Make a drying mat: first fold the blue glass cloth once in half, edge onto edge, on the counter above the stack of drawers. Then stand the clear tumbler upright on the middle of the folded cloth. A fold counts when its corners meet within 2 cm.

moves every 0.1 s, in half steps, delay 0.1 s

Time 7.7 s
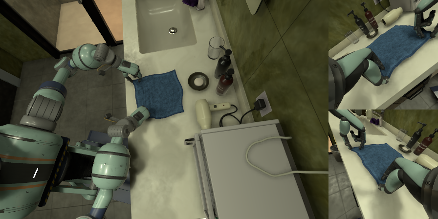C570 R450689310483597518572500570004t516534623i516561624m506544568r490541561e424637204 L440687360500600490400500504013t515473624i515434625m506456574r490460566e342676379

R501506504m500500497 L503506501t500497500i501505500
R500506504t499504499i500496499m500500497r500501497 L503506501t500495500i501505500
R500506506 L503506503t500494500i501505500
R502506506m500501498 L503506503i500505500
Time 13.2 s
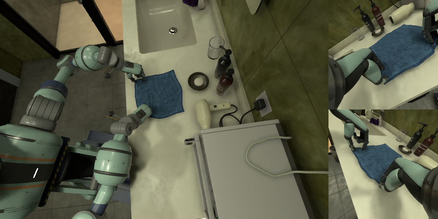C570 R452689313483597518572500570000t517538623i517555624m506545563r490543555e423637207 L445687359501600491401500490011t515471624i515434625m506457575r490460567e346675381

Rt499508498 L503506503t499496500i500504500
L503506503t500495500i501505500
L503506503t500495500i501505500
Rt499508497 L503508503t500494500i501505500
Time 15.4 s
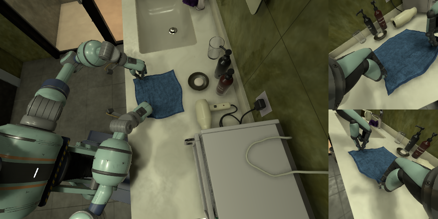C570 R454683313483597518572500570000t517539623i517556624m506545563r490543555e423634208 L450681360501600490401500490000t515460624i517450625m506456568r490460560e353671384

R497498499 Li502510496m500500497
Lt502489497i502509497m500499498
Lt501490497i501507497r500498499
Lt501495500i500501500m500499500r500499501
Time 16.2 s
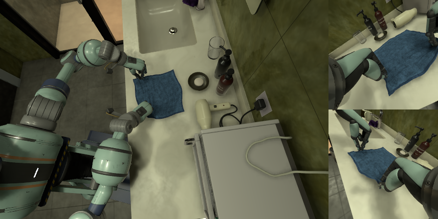C570 R455682313483597518572500570000t517539623i517556624m506545563r490543555e423634208 L450680360501600490401500490000t514461625i517450625m506456568r490459560e354671384

Lm500500504
Lr500500502
Lm500500502r500500501
Lr500500501
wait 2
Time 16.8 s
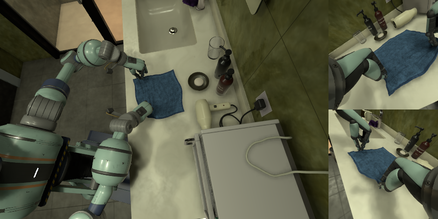C570 R455682313483597518572500570000t517539623i517556624m506545563r490543555e423634208 L450680360501600490401500490000t514462625i517450625m506457573r490460565e354671384

hold
hold
Lt501497499
Li500498500
hold
Li500499500
hold
hold
hold
hold
Lm500500499
hold
hold
Lt500497499
hold
hold
Lt500496499r500500499
hold
hold
hold
Lt500497499
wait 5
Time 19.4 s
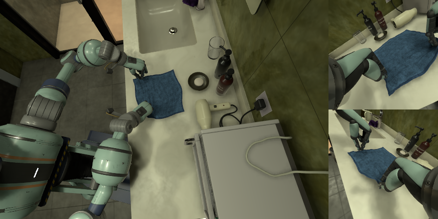C570 R455682313483597518572500570000t517539623i517556624m506545563r490543555e423634208 L450680360501600490401500490000t514462625i518450625m506457573r490460564e354671384

hold
hold
Lm500500499
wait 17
Li500498500
hold
hold
hold
hold
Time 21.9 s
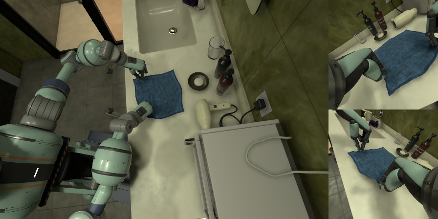C570 R455682313483597518572500570000t517539623i517556624m506545563r490543555e423634208 L450680360501600490401500490000t514462625i518450625m506457572r490460564e354671384

hold
hold
hold
hold
hold
hold
hold
hold
hold
Li500498500
hold
hold
hold
hold
hold
hold
hold
hold
hold
hold
hold
hold
hold
Li500498500
Li500498500
Li500498500
Li500498500
Li500498500
Li500498500
Li500498500
Li500498500
Li500498500
Li500498500
Li500498500
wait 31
Li500499500
hold
hold
hold
hold
hold
hold
hold
hold
hold
hold
hold
hold
hold
hold
hold
hold
Li500498500
hold
hold
hold
hold
hold
hold
hold
hold
hold
hold
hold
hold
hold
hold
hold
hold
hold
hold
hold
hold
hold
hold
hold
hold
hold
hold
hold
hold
L492500501t500498499i500498500
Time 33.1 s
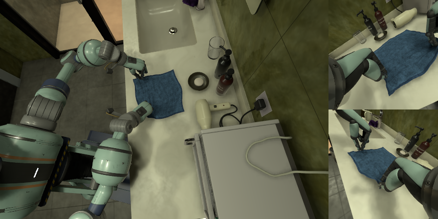C570 R455682313483597518572500570000t517539623i517556624m506545563r490543555e423634208 L450680360501600490401500490000t514462624i518451625m506457572r490460564e354671384

L484500504t500504500i499491502m500500501
L481500506t500515500i498479503m500500502r500500501
L480500504t500521500i498473502r500500502
L482502503t500517499i498482499m500500502
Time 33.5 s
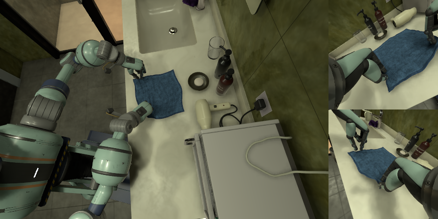C570 R455682313483597518572500570000t517539623i517556624m506545563r490543555e423634208 L448681361501600490401500489007t514470625i517440628m506457573r490460565e352672383

L482502503t501508499i499489497
L484500504t501502500i499496498
L486500503
Lt500499501
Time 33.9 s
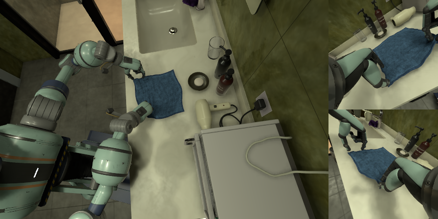C570 R455682313483597518572500570000t517539623i517556624m506545563r490543555e423634208 L445681361501600490401500489027t515482624i516425626m506457574r490460566e349674382

Lt500499500i500501500
hold
hold
L496502501t500499500i499501500
L496510501t500495499i500506499m500500499r500500499
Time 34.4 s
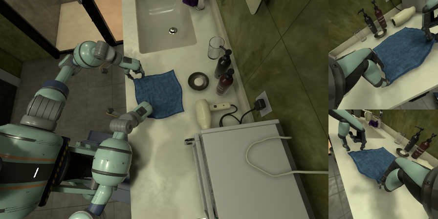C570 R455682313483597518572500570000t517539623i517556624m506545563r490543555e423634208 L444681361501600490401500490025t515481624i515425626m506457574r490460566e348674382

L498516501t500499500i500502500m500499500r500501500
L497518499t500499500i500502500r500501500
L497516499t500496500i500505499m500500499r500500499
L497514499t500499500i500499500m499500500r500499500
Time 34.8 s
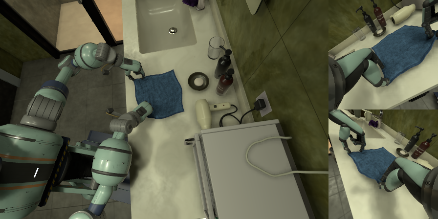C570 R455682313483597518572500570000t517539623i517556624m506545563r490543555e423634208 L444685361501600490401500490022t515479624i515428625m506456574r490460566e347676381

L496510501i500498500
L496508501m500500501r500500501
L497506499
L497506499
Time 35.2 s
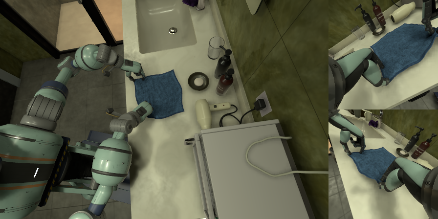C570 R455682313483597518572500570000t517539623i517556624m506545563r490543555e423634208 L444687361501600490401500489021t515478624i515428625m506456574r490460566e346677380

L497508499
Lt500501501
hold
L498506501
hold
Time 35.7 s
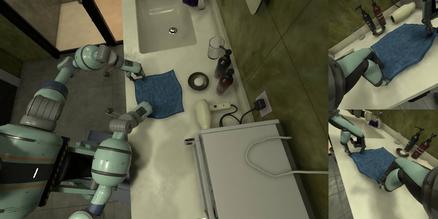C570 R454682313483597518572500570000t517539623i517556624m506545563r490543555e423634208 L444687361502600491401501489021t514478624i515428625m506456574r490460566e345677380

Lt501502500i499499501
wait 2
Li500498500
hold
Li500497500
hold
L498506501t500497500i500503500
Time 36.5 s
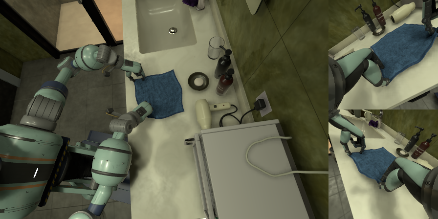C570 R455682313483597518572500570000t517539623i517556624m506545563r490543555e423634208 L444687361502600491401501490021t515479624i515428625m506456574r490460566e345677380

L500506500t500495500i500504500
L503506501
L503506501t500495500i500504500
L503506501t500496500i500504500
L503506503t500496500i500504500
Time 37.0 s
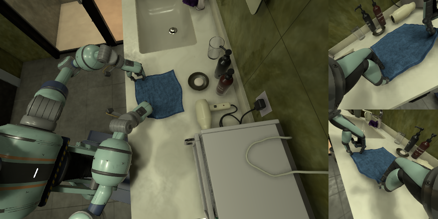C570 R455682313483597518572500570000t517539623i517556624m506545563r490543555e423634208 L445687361501600491401500490016t515475624i515432625m506456574r490460566e346676380

L505506502t500495500i500504500
L505506502i500504500
L503506501t499495500i500504500
L503506501t499495500i500504501
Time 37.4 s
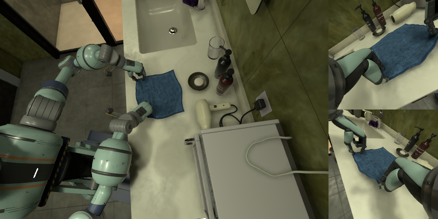C570 R455682313483597518572500570000t517539623i517556624m506545563r490543555e423634208 L446687361501600490401500490009t516471625i515437625m506456574r490460566e347676381

L505506502t499495500
L505506502t500495500i501505500
L503506501t500494500i501506500
L503506501t500493499i501505500
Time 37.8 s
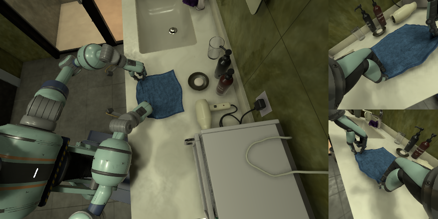C570 R454682313483597518572500570000t517539623i517556624m506545563r490543555e423634208 L448687362501600491401500490003t515467625i516443626m506456574r490460566e349675381

L503506501t500497499i501506499
Lt500498499i501507499
hold
Lt500494499i500503499
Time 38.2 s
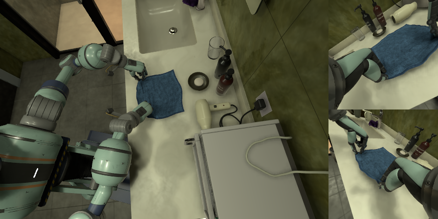C570 R454682313483597518572500570000t517539623i517556624m506545563r490543555e423634208 L448687362501600490401500490001t515467625i517446626m506456574r490460566e349675382

Lt501490497i501507497m500500499r500500499
Lt502485496i502511496m500500497r500500497
Lt502484495i502512495
Li502511496m500500497r500500497
Lm500500497r500500497
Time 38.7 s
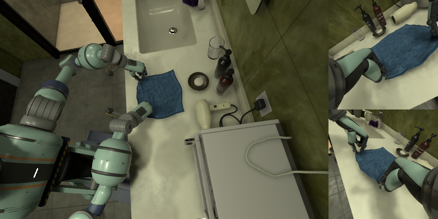C570 R455682313483597518572500570000t517539623i517556624m506545563r490543555e423634208 L448687362501600490401500490000t514466625i517449625m506456572r490460564e349675382

Lm500500497r500500497
L499500503m500500497r500500497
L503492503m500500497r500500497
L505484502m500500497
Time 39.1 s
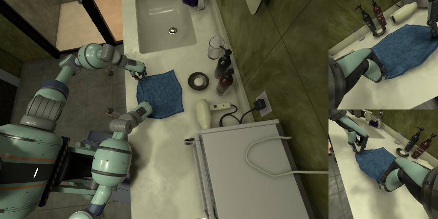C570 R455682313483597518572500570000t517539623i517556624m506545563r490543555e423634208 L448687362501600490401500490000t514466625i518449625m506456568r490460560e349675382

L505476502m500500497r500499498
L505470502m500500497r500499498
L505470502m500499498
L503478501m500499498r500499499
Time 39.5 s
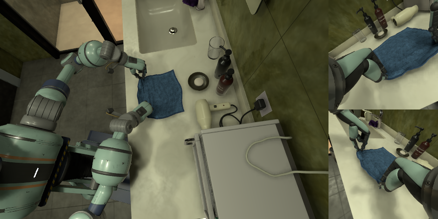C570 R455682313483597518572500570000t517539623i517556624m506545563r490543555e423634208 L450682362501600490401500490000t514465625i518449625m506456564r490459557e352673383

L500488500
Lr500499499
L496498501r500499499
hold
R502492499501500497500 L501494502
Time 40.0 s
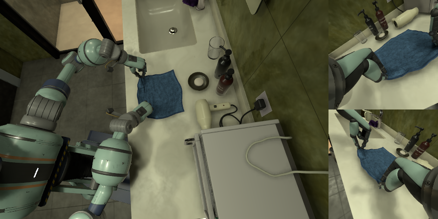C570 R455682313483597518572500570000t517539623i517556624m506545563r490543555e423634208 L451680362501600490401500490000t514465625i518449625m506455563r490457556e354672384

R509480496504502494500 L505484502500502500500
R519468494508504493500 L512474502500504500500
R530462494511506489500 L519468503500504500500
R538464498510506487500 L524468505500506500500
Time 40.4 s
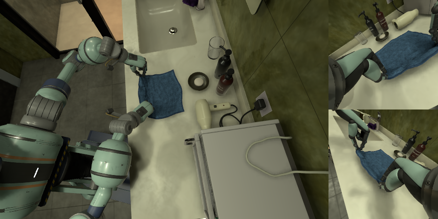C570 R457678313486597521573495569000t517539623i517556624m506545563r490543555e423632207 L452677363501600490400500491000t514465625i518449625m506455563r490457556e357670385

R539470499512506487500 L526474505500506500500
R532478500511506489500 L522482506500504500500
R523486499509504490500i501492497 L517486504499504498500
R513492501508502493500 L510490503
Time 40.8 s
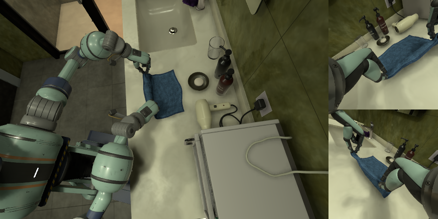C570 R465673313495596528575485565000t517539623i517556625m506545563r490543555e423631205 L457672363500600490400500494000t515465625i518449625m506455563r490457556e363665387

R503496501503502497500
L498498501
hold
hold
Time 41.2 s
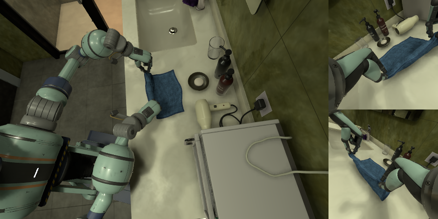C570 R469671313499595532575479563000t517539623i517556624m506545563r490543555e424631204 L460671364501600490400500496000t515465625i518449625m506455563r490457556e364664387

hold
hold
L496498500
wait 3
R512504502503502497500 L512502504500502500500
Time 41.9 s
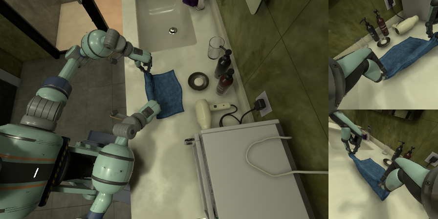C570 R469671313499595532575480563000t517539623i517556624m506545563r490543555e424631204 L459671364501600490400500496000t515465625i518449625m506455563r490457556e364664387

R528510506504502494500 L529506508500504500500
R542518509506504493500 L545512510
R551524509510504492500 L555518512500504500500
R553530509511504489500 L557524514500504500500
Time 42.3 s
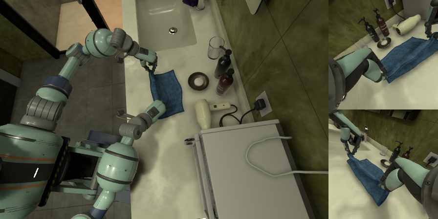C570 R476674315504593535575474560000t517539623i517556625m506545563r490543555e423634206 L467673365500600490400500498000t515465625i518449625m506455563r490457555e367661388

R549534508509504490500 L553528513500504500500e542446507
R537536507509504490500 L541532511499504498500e536450505
R526536505509504490500 L529534508499504498500
R516532502507504491500 L519530505
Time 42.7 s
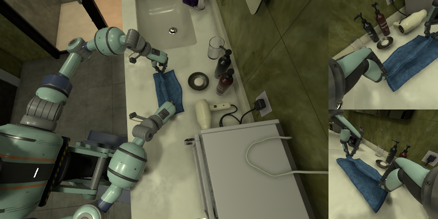C570 R487682317511590542575465557000t517539623i517556625m506545563r490543555e423641211 L478680368499599490400499501000t515465625i518449625m506455563r490457555e373654389

R507524501506504493500 L512520504
R500512500 L505510502500502500500
hold
hold
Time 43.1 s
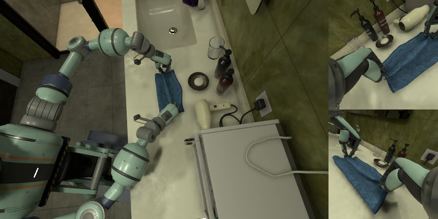C570 R490686318515588544574460554000t517539623i517556625m506545563r490543555e422646212 L481684368499599490400500502000t515465625i518449625m506455563r490457555e375652389

hold
hold
R486488497502502499500 L485486495
R479474496504504500500 L474472493
R472464494504506500500 L461462490
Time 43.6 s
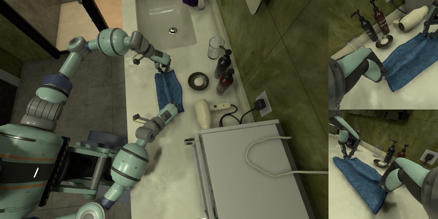C570 R489684317516588545575460552000t517539623i517556625m506545563r490543555e422646211 L479682368499599490400500502000t515464625i518449625m506455563r490457555e374652389

R467460494504506500500 L454460488
R465462495505506502500 L452464489
R467470494505506502500 L453470491
R472478494503504501500 L462478492
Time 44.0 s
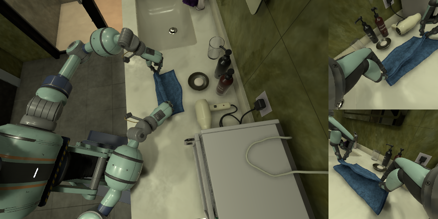C570 R483676316517586548578458547000t516539623i517556625m506545563r490543555e423644206 L470675366500599490400500502000t515464625i518449625m506455563r490457555e370657388

R479486496503504501500 L472486494
R498496501503504501500 L493496499
R515508505 L512506504
R526518507501502502500 L524516505
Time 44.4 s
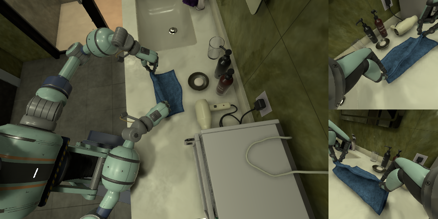C570 R482674316518585549579458544000t516539623i517556625m506545563r490543555e424645204 L467673365500599490400500502000t515464625i518449625m506455563r490457555e368660388

R533522506503502501500 L528522506
R533526506503504501500 L529526508
R530530505503504501500 L526528507
R524530505 L522526506
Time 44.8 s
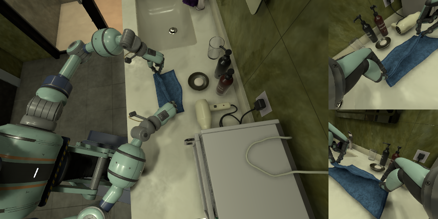C570 R489679318518585550581458542000t516539623i517556625m506545563r490543555e423646209 L473678366499599490400499503000t515464625i518449625m506455563r490457555e371657388

R517528504503502501500 L517524504e523466504
R509524501 L512518502e521464504
R504518499502502499500 L507514501e520472503
R499510498502502499500 L503506501
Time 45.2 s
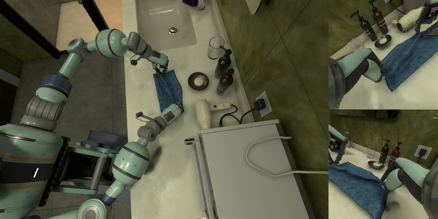C570 R494685319518584551582458540000t516539623i517556625m506545563r490543555e421649214 L477683367499599490400499502000t515464625i518449625m506455563r490457555e373654389

hold
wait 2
Rt500506498i501493497m500500501r500500501 Lt502488496i501509496m500500501r500500501
Rt499500500i500499499m500498503r500499505 Lt501495498i499500499m500501505r500501505
Rt499493501i499506500m500500506r500498508 Lt501503500i498491500m500502508r500503507
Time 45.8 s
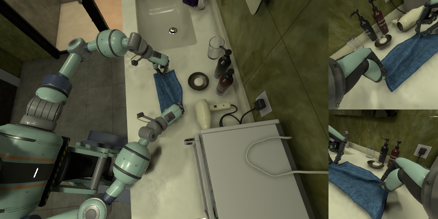C570 R494686319518584552582458539000t516539623i516556625m506545563r490543556e421651214 L478684367499599490400500502000t515464625i518449625m506455563r490457556e373654389

Rt499490501i499507501m500499506r500499507 Lt501507500i498488500m500500506r500501506
Rt499491501i499507501r500499505 Lt500508500i498488500m500500503r500501506
Rm500500502r500499503 Lt500505500i499494500m500500502
Rm500500502r500499502 Lm500500502
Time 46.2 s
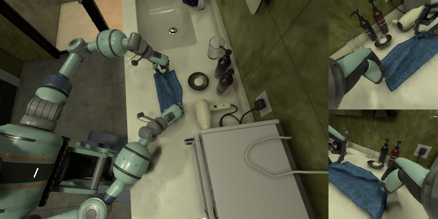C570 R495686319518584552582458539007t515531624i516563625m507543570r490541564e421650214 L478684367499599490400500502007t515469624i515437625m506456570r490459563e373654389

Rm500500502 Lm500500502
Rm500500502 Lm500500502
Rm500500502 Lt500499500m500500502
R493498499500502500500t500498501m500500502 L500496500
R497492499504504499500 L504492500
